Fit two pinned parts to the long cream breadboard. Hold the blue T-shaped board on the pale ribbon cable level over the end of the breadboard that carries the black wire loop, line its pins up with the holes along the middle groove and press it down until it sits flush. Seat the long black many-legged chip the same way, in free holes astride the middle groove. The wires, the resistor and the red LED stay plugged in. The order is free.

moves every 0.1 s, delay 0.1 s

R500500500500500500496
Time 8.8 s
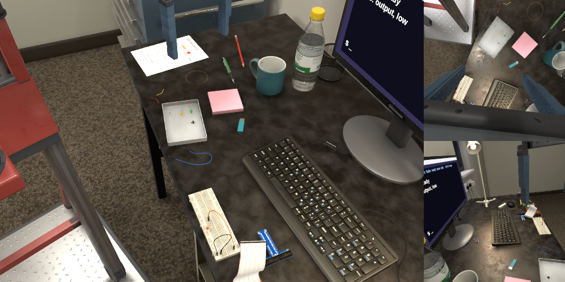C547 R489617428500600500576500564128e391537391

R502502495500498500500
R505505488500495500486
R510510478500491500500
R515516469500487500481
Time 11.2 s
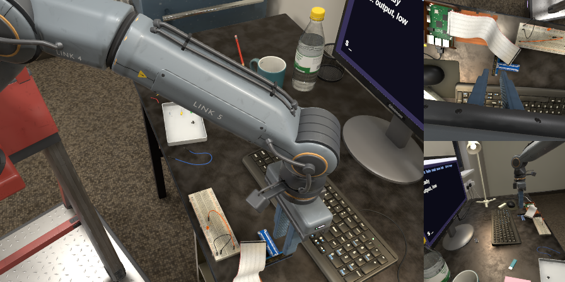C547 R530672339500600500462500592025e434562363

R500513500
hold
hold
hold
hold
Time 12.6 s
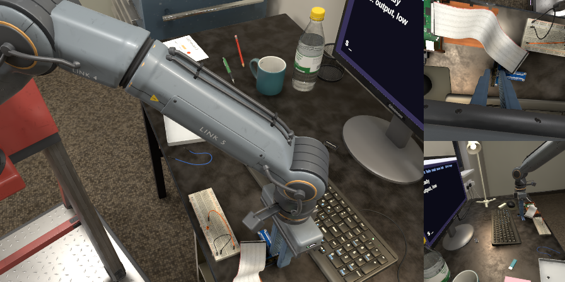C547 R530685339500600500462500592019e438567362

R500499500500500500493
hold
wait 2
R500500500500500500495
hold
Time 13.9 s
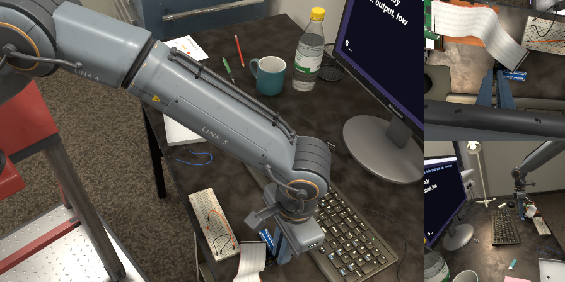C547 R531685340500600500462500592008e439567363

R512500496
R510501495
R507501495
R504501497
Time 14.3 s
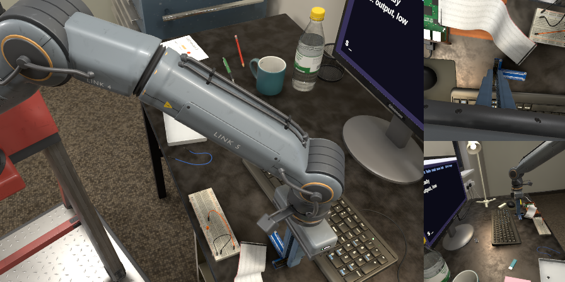C547 R536685338500600500462500592008e442571362

hold
hold
R500500500500500500509
hold
hold
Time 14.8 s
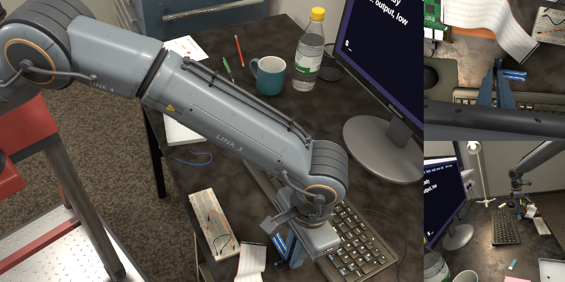C547 R536685338500600500462500592008e443572361

hold
hold
hold
R499495500500503500506
R499491500500508500515
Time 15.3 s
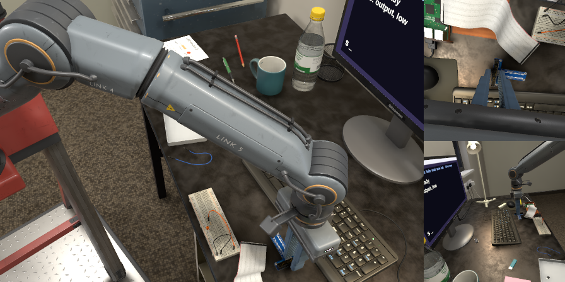C547 R536685337500600500462500592017e443572361

R500492500500519499500
R500496500500529499510
R499498500500536499500
R499499500500539499510
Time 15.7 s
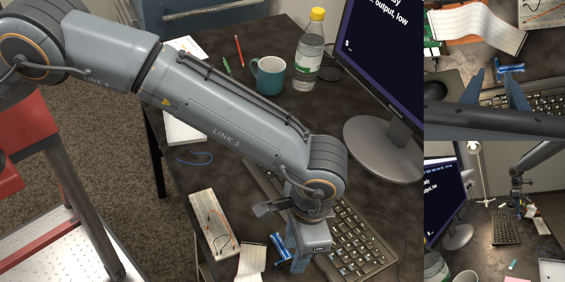C547 R536682338501600500495500600042e441570362

R499499501500539499500
R499499501500540499510
R499499500500540499500
R499499500500539499508
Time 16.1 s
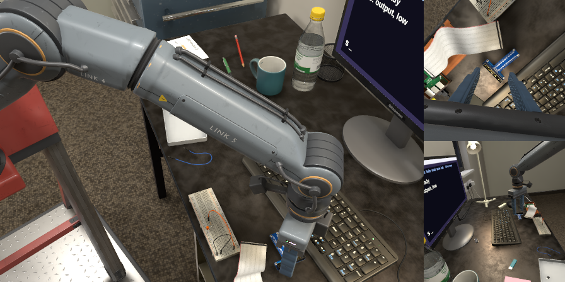C547 R536682338502600498554500584062e440569362

R499499500500536500500
R499500500499532500503
R499500499499524500500
R499499500500515500500
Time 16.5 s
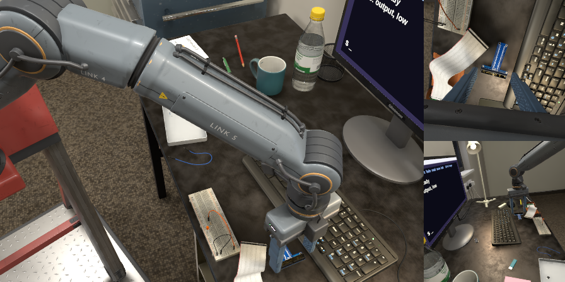C547 R535682338502600497588500547073e440569363

R499500500500507500500
R500500500
hold
hold
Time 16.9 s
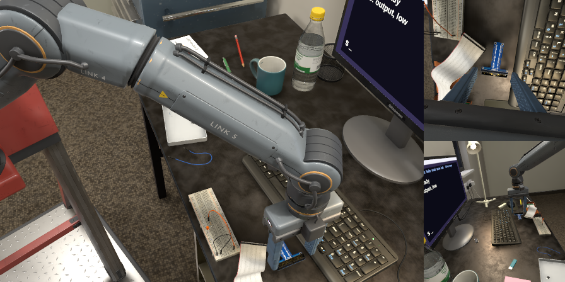C547 R535681338501600496592500538073e440568363

R500505500
R500509500500500500497
R500509500
R500507500
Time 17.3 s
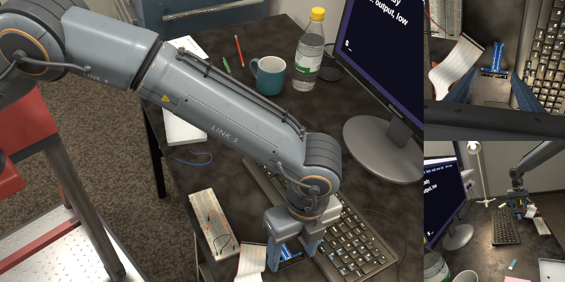C547 R535684338501600496592500538073e441569363

R500505500
hold
hold
R500500500500500499493
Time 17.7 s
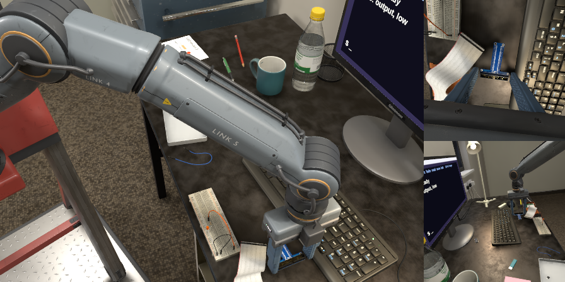C547 R535686338501600496592500538070e441570363

hold
R500499500500500500493
hold
hold
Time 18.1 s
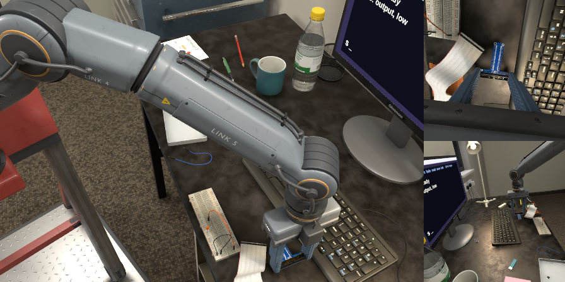C547 R535686338502600496592500538061e441570363

hold
R500500500500500500493
R500500500500500500504
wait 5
R499496499498501499500
R499492499495501498500
R498486499492501497500
R497483498489501496500
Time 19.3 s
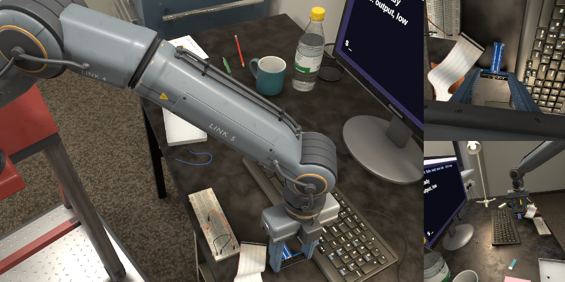C547 R535684337503600493593500537061e440568364

R491483496487501495500
R486485493485501494500
R482486491485500494500
R479488491485500495500
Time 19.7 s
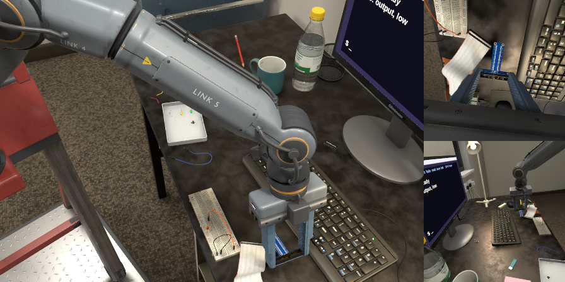C547 R532678336509597477593499536061e432559370

R473492489488500496500
R469496488492500497500
R468499488495500498500
R471501490497501499500
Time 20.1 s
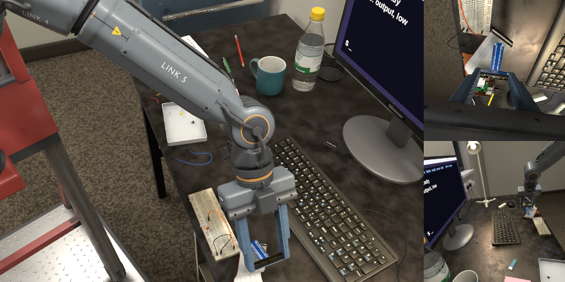C547 R520673331517589458593499536061e421551373

R478503492
R485505495500500501500
R493504499501500501500
R498501500
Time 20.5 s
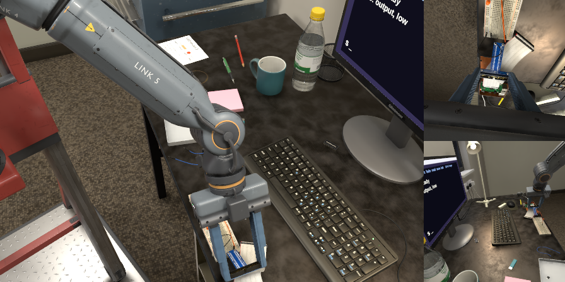C547 R510675327518588455593499536061e415547373

hold
hold
R500502501502500501500
R499503503505500502500
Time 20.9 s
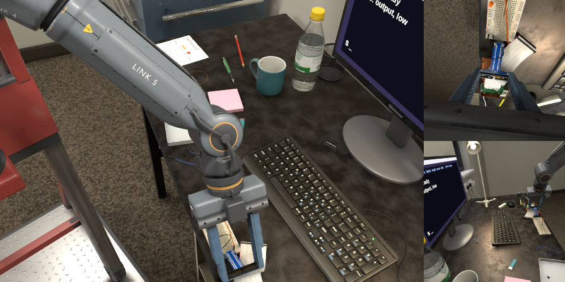C547 R510675327518588456593499536061e415547372

R498505505508500504500
R497507507511500505500
R497509509514500505500
R497508509515500505500
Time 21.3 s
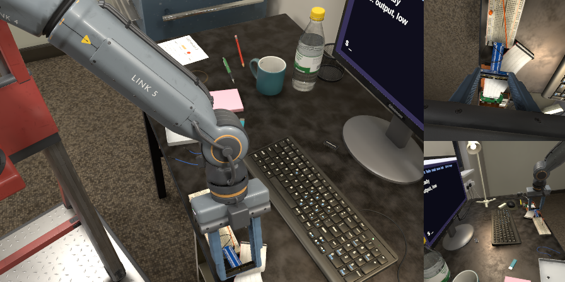C547 R509677330513593466593500536061e417548370

R496509510515499506500
R496508512514499506500
R496506513511500504500
R495505512508501503500
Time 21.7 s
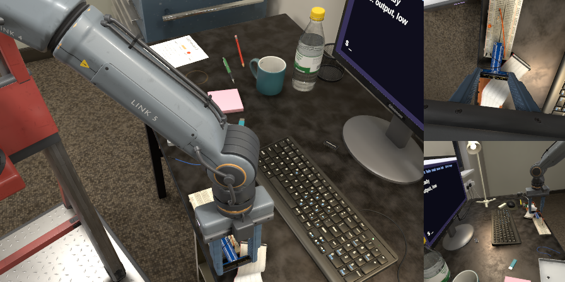C547 R507681334505599488593500537061e420551366

R495503511505500502500
R497502510
R498501506501500500500
hold
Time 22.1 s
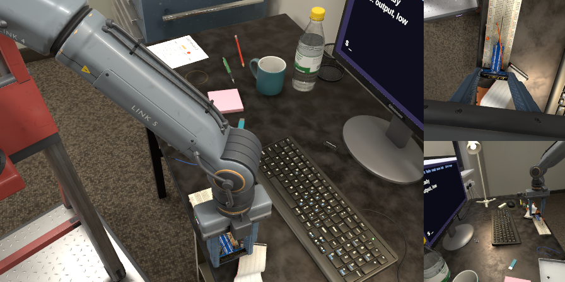C547 R505683340502600496593500537061e421552365

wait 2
R500500500
R500501500
R500502500
R500502500
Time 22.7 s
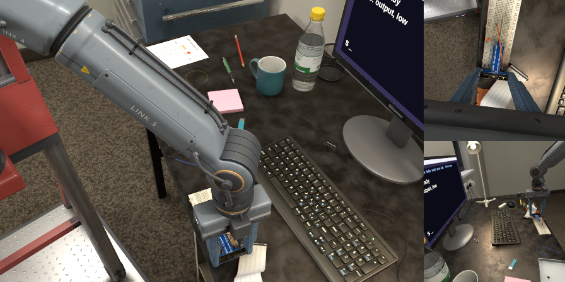C547 R505683340502600496593500536061e421552365

hold
R500501500
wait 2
R500500500500500500509
R500501500
R500502500
R500504500
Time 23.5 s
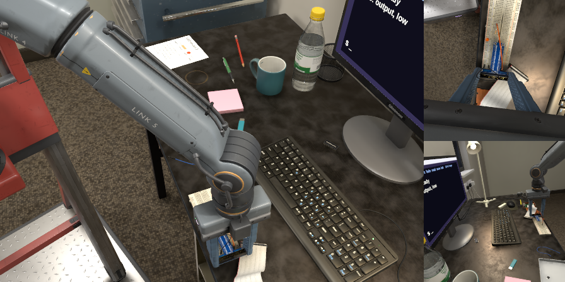C547 R505684340502600496593500536061e421552365

R500507500
R500509500500500500509
R500511500
R500512500
R500513500
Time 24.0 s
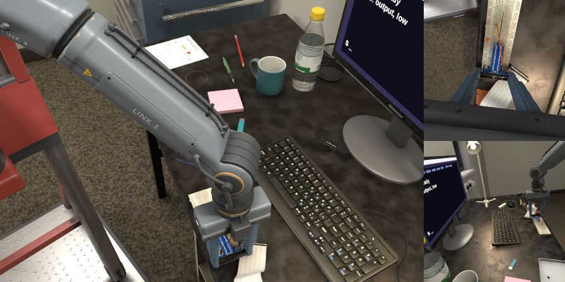C547 R505685340502600496593500536061e422552365

R500515500
R500517500
R500519500
R500521500
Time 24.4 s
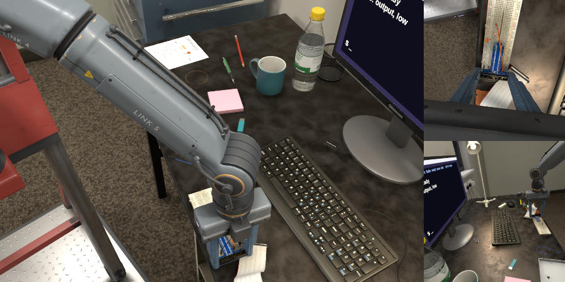C547 R505685340502600496593500536061e422553365

R500523500
R500526500
R501501500500500500500
R500501500
hold
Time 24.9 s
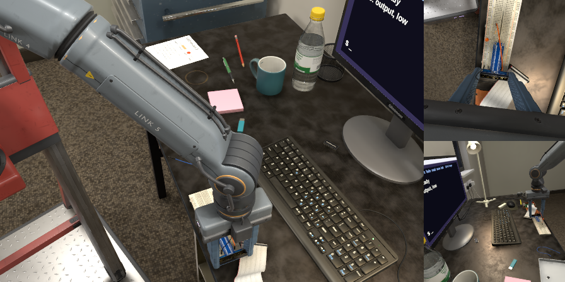C547 R506685340502600497593500536061e422553365

hold
hold
hold
hold
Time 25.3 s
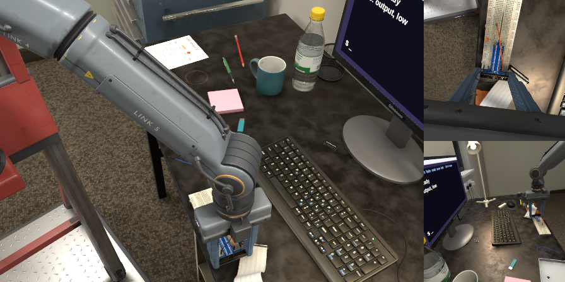C547 R505685340501600497593500536061e422552365

hold
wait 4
R500500500
R500500500499500500510
R500499500499500500509
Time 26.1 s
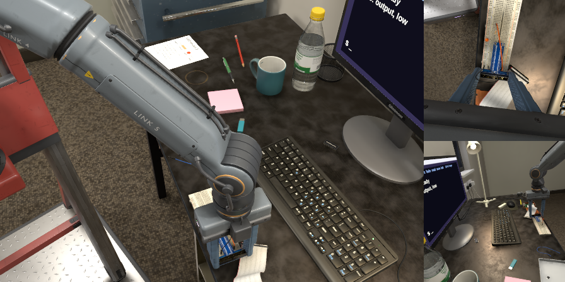C547 R505685340501600497593500536061e422552365

hold
hold
R500500500
hold
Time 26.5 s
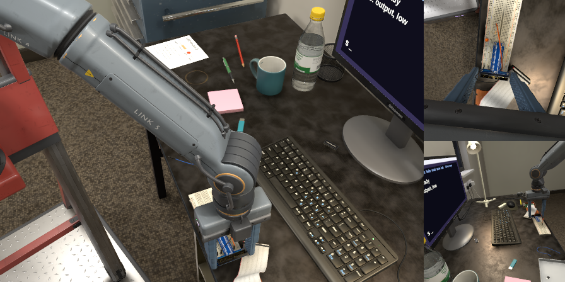C547 R505685340501600496593500536070e422552365

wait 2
R500492500
R500483500
R500472500
R500465500
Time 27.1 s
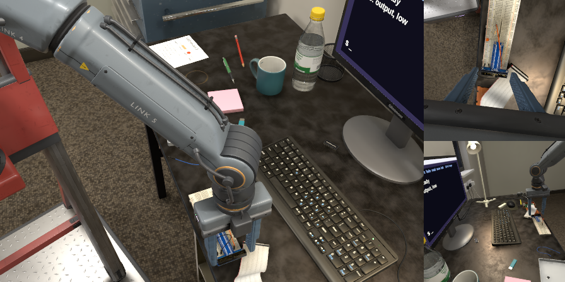C547 R505680340501600496593500536070e420551366

R502461503500498500500
R507463509500493500497
R517477521500484500500
R527493531499475500500
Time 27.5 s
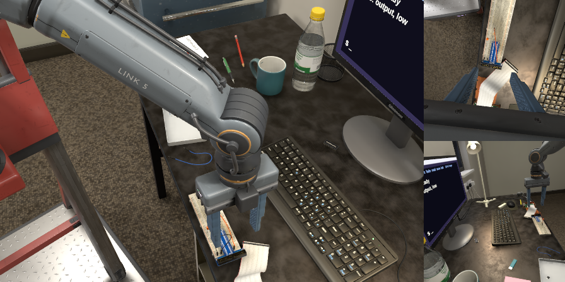C547 R508664343502600496590500544070e414547368

R532502536499471499500
R533502538499471499500
R533503538499471499497
R533503538499470498500
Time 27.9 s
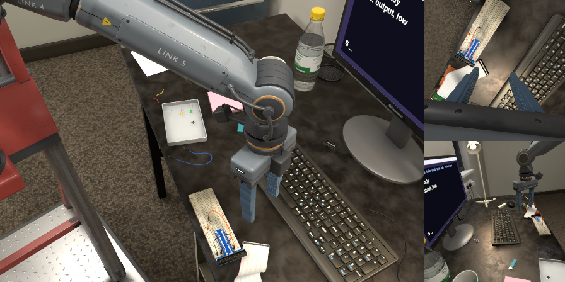C547 R522664359504600495563501578064e421551373

R533503537500470498497
R533503538500471498500
R532503538500471498497
R532502538500471498500
